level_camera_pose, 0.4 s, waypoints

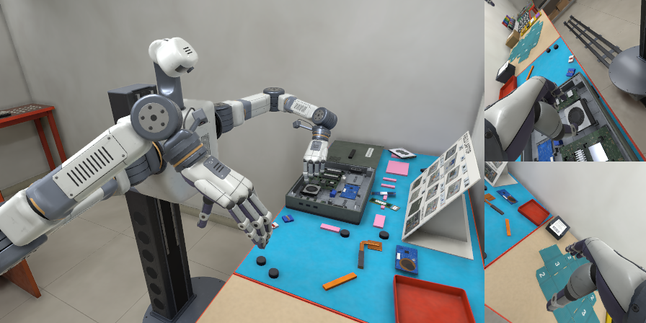R -33 324 439, 0 100 0, 95 0 -33, 96, tips 15 -12 123, 21 106 124, 4 106 125, -13 107 122, -28 104 102. L 226 536 1016, 1 100 0, 48 0 88, 33, tips 15 -13 124, 15 -80 125, 6 -43 74, -10 -41 66, -21 -39 60. Base. Camera 628, -2 41 91, 100 5 0
R492581360500600500595500467096t500500500i500500500m500500500r500500500l500500500 L557634504501600500548500588033t500500500i500500500m500500500r500500500l500500500 B500500500

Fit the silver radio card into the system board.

L564632502500600500520500598015t500488500i500513500l501500499
